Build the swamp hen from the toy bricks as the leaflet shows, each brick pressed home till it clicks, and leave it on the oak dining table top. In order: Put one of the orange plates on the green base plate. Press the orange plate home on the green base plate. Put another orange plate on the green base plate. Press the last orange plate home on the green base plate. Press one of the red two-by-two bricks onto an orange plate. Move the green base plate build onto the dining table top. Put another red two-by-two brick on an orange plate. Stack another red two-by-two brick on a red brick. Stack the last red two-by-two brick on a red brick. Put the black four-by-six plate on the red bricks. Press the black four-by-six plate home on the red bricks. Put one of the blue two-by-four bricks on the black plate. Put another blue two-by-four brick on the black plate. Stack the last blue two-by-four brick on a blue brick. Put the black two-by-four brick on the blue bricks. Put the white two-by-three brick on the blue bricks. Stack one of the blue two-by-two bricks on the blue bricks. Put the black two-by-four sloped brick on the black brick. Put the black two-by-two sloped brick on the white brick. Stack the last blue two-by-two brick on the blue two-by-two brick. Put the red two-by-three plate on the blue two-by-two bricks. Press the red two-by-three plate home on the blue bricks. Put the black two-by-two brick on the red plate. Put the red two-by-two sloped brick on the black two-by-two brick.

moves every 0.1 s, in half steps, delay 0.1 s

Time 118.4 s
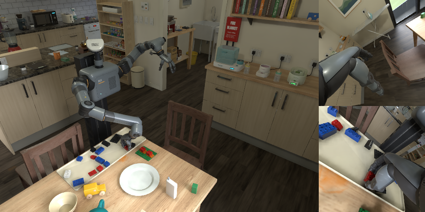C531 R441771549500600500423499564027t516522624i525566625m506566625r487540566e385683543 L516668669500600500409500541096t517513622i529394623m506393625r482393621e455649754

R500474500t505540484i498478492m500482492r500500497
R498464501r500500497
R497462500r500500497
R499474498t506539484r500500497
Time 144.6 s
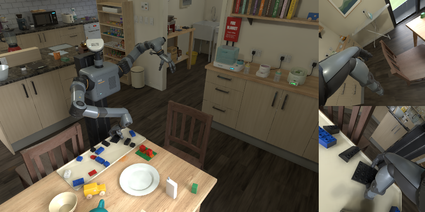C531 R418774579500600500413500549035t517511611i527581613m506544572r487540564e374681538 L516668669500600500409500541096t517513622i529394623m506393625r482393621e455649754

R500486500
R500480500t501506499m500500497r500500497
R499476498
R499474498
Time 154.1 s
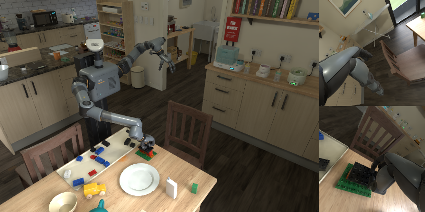C531 R482760534500600501575500567004t517532607i525561609m506544575r487540566e387684544 L516668669500600500409500541096t517513622i529394623m506393625r482393621e455649754

L494498499
hold
R501500502 L500500500
hold
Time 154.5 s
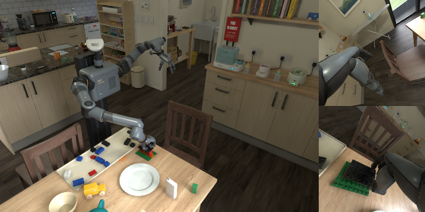C531 R482759533500600500575500566005t517531608i525561609m506544575r487540566e388685544 L515668669500600500409500541096t517513622i529394623m506393625r482393621e455649754

hold
hold
R508500494
R514502489
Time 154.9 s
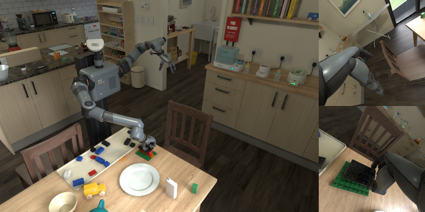C531 R483760533500600500575500566005t517531608i525561609m506544575r487540566e388685544 L516668669500600500409500541096t517513622i529394623m506393625r482393621e455649754

R511510491
R503518497
R500522500
R498526501
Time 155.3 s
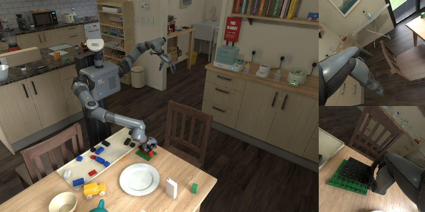C531 R485761532500600500575500566005t517531607i525561608m506544575r487540566e392687547 L516668669500600500409500541096t517513622i529394623m506393625r482393621e455649754

R498536501
R498540501t501501501i500501502
R498540501
R497536500i500501503
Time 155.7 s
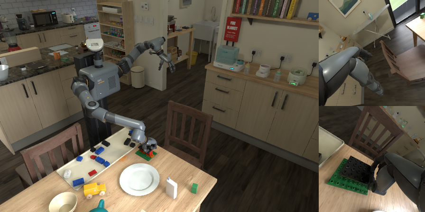C531 R485763532501600499575500566005t517531606i525561607m506544575r487540566e393688548 L515668670501600499409501541096t517513622i529394623m506393625r482393621e455649754

R497520500i500502504
R497502500t501501503
R497490500i500503504
R493482504t500501502
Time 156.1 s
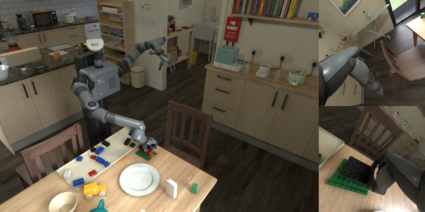C531 R485762532500600500575500566004t517532607i525560608m506544575r487540566e392688548 L516668669500600500409500541096t517513622i529394623m506393625r482393621e455649754

R469482523t500500501i500502502e450476468
R440492544t499500499i500499499e416470455
R430500550e413472461
R456502531i500499498
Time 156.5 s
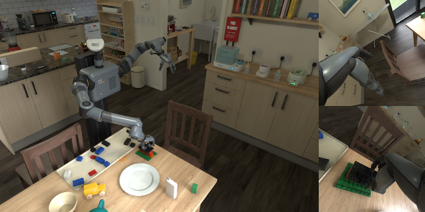C531 R479759536500600500575500566005t518532609i525563611m506544575r487540566e382683541 L516668669500600500409500541096t517513622i529394623m506393625r482393621e455649754

R486502511
R503512503
R503518500
R500522500
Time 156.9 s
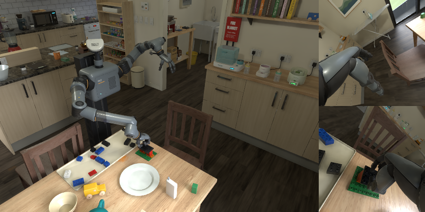C531 R473761540500600500575500566005t517532607i525561609m506544575r487540566e376682539 L516668669500600500409500541096t517513622i529394623m506393625r482393621e455649754

R499524498
R499534498t500499501
R499540498i500500501
R499540498t500499503
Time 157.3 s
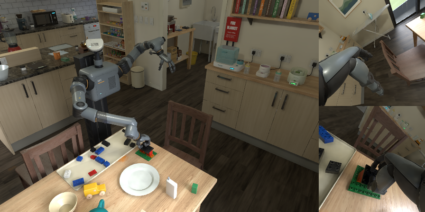C531 R474763541501600500575499566004t517532605i525561607m506544575r487540566e377684540 L515668670501600500409501541096t517513622i529394623m506393625r482393621e455649754

R496534498i500500503
R496518498i500501504
R496500498t500499505
R496490498t500499504
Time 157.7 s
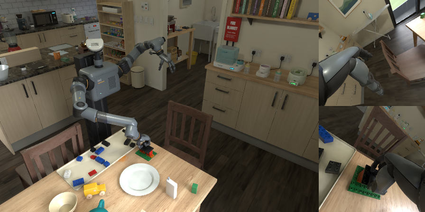C531 R474762541501600500575499566004t517532606i525561607m506544575r487540566e377684540 L515668670500600500409501541096t517513622i529394623m506393625r482393621e455649754

R496478498i500502502
R499464498i500501500e496476495
R501456502t500500499i500500499
R500460500
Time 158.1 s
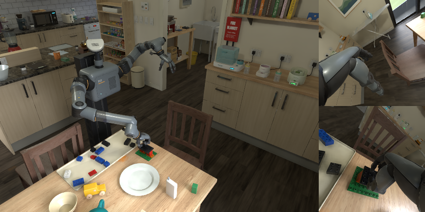C531 R473758540500600500575500567006t517531609i525562610m506544575r487540566e375681539 L516668669500600500409500541096t517513622i529394623m506393625r482393621e455649754

R500472500t500501498
R500486500
hold
hold
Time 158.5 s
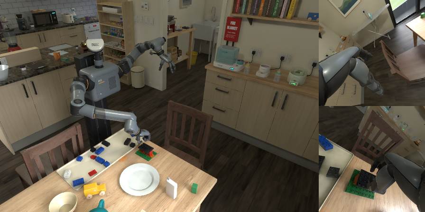C531 R473752541500600500575500566005t517532608i525561609m506544575r487540566e374678538 L516668669500600500409500541096t517513622i529394623m506393625r482393621e455649754

hold
R500500500t500498501i500502502m500500501
Rt499491509i501512511m500501513
Rt499476516i502529516m500514534
Rt500465514i503539511m500544546
Rt501468507i503532503m500554536
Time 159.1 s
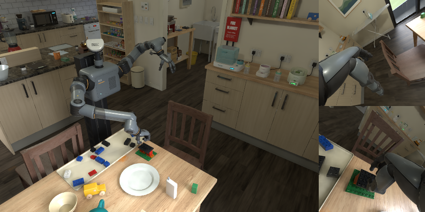C531 R473752541500600500575500566020t517523616i526574621m506545589r487540566e374678538 L516668669500600500409500541096t517513622i529394623m506393625r482393621e455649754

Rt501477500m500545517
Rm500525503
Rt500494498m500513499
hold
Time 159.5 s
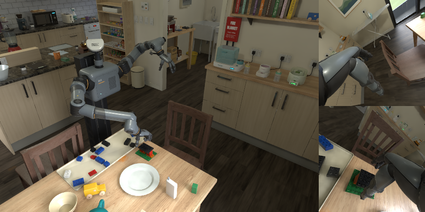C531 R473752541500600500575500566096t517489622i529606624m506602625r487540566e374678538 L516668669500600500409500541096t517513622i529394623m506393625r482393621e455649754

R497500500t500508501i499494501m500498499
R484500500500498500500t500511502i499488501m500490500
R466500500500496500500t500511502i499487501m500487501
R442500502500492500500t500507500i500495500m500494500
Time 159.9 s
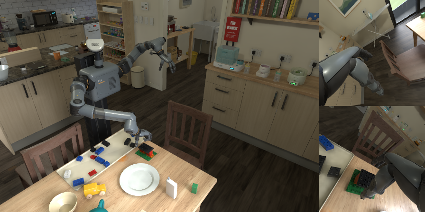C531 R472752540500600500574500567090t517494623i528599625m506602624r487540566e373678538 L516668669500600500409500541096t517513622i529394623m506393625r482393621e455649754

R422500500500490500500t500505500i500497500m500495500e433482488
R408500501500490500500t500504500i500498500m500498500e424476490
R402500501500490500500t500513501i499491500m500492500r500500498
R399504501501488502500t499500500i500499500m500499500r500500501
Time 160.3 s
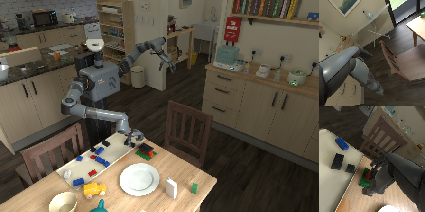C531 R456752541501600500570500571075t517502624i528592625m506593625r487540566e359674535 L516668669500600500409500541096t517513622i529394623m506393625r482393621e455649754

R398506502501488502500r500500501
R399508501501488502500r500500501
R399512501501488502500m500501500
R400516502501488502500
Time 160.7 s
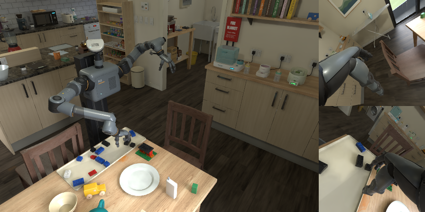C531 R434753541501600500564500577072t516503624i528591625m506592625r487540567e341670537 L516668669500600500409500541096t517513622i529394623m506393625r482393621e455649754

R402518501500488500500e443472519
R402520501500490500500
R405518501501490502500
R410518502501490502500
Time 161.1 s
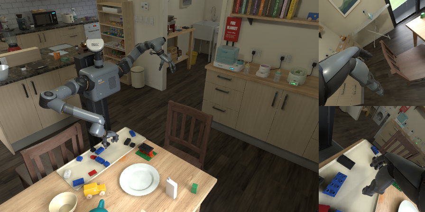C531 R413756541501600500557500582073t516502624i528591625m506592625r487540567e328665541 L516668669500600500409500541096t517513622i529394623m506393625r482393621e455649754

R425516500501490502500
R443512500
R463508499500496500500
R482504500
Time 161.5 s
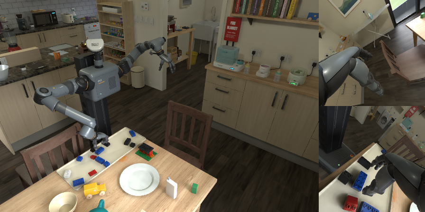C531 R396760542500600500552499586073t516502624i528591625m506592625r487540567e320661545 L516668669500600500409500541096t517513622i529394623m506393625r482393621e455649754

hold
hold
hold
R500514497500500503500t500499500i500501500m500501500
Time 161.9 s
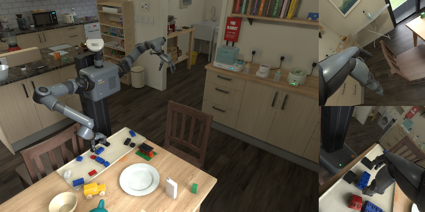C531 R394760542501600500551499586073t516502624i528591625m506592625r487540567e319660546 L516668669500600500409500541096t517513622i529394623m506393625r482393621e455649754

R499528496
R499534498i500501500
R499532498
R500526500
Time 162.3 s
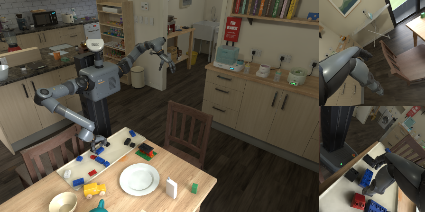C531 R393766541499600500551500586075t516501624i528592625m506592625r487540567e320663545 L516668669500600500409500541096t517513622i529394623m506393625r482393621e455649754

R500520500t501503500i500498500m500497500
R500516500t501505500i500496500m500495500
R500510500i500495500m500495500
R500504500t500505500i500495500m500495500
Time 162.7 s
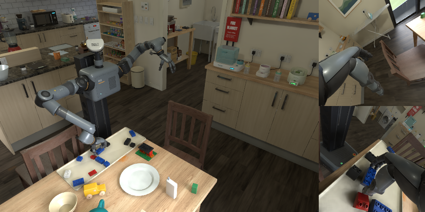C531 R393770541499600500551500586069t517504624i527589625m506589625r487540567e322666543 L516668669500600500409500541096t517513622i529394623m506393625r482393621e455649754

Rt500505500i500495500m500495500
Rt500505500i500495500m500495500
Rt500499500i500495500m500495500
Rt500508500i500497500m500497500
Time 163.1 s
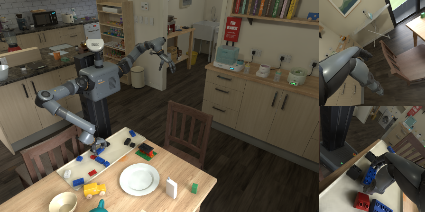C531 R393771541499600500551500586061t517507624i527585625m506585625r487540567e322666543 L516668669500600500409500541096t517513622i529394623m506393625r482393621e455649754

Rt501525497i499490499m500490498r500500497
R500496500t503541492i499484498m500484496
R500492500t503542490i499481497m500481495r500500497
R500482500t504543490i498478497m500478495r500500497
